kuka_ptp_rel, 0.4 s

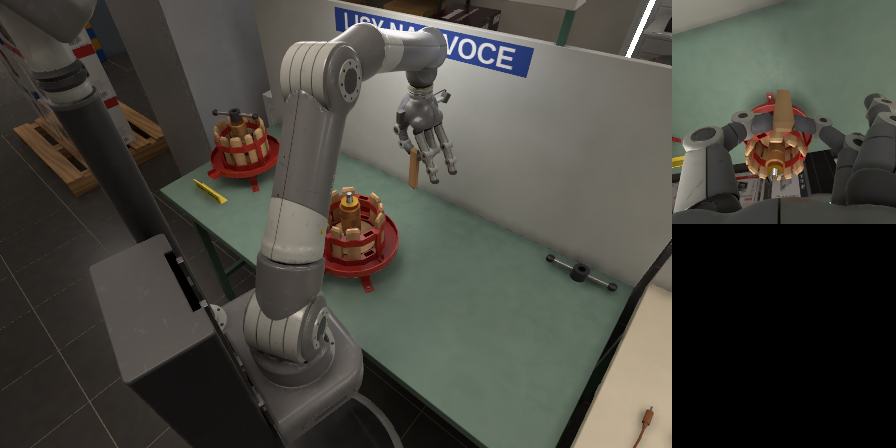R joints -36 31 -14 80 -17 83 91, 606 270 288, 0 -1 -100, -5 -100 1, 21, tips 0 -24 158, 30 109 168, 0 21 161, -30 110 168. Torso joints 725. Base. Camera -43 -370 926, 36 61 -70, 82 -57 -7

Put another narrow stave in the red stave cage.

PTP_REL {A1 -5.00, A2 0.64, A3 3.82, A4 -5.22, A5 -4.00, A6 5.63, A7 -6.22}
GRIP(6.5)
